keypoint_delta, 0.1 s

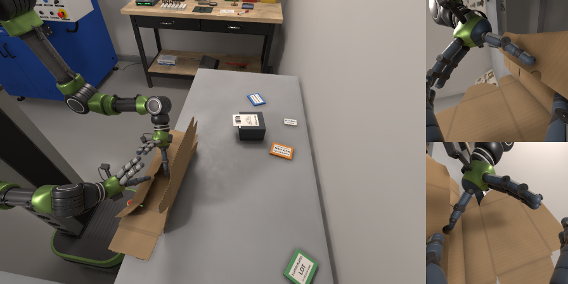R -226 619 416, 84 -2 54, 16 -94 -29, 126, tips 0 -95 133, 12 101 129, -12 101 129. L -208 646 445, -8 22 -97, 22 95 20, 126, tips 0 99 131, 12 -101 129, -12 -101 129. Base. Camera 753, 0 75 66, 100 0 0

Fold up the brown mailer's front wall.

R511516502512489493488484501t500486488i500501499m500501499 L500516502492498496505494500t500515482i500499499m500499499 B500500500
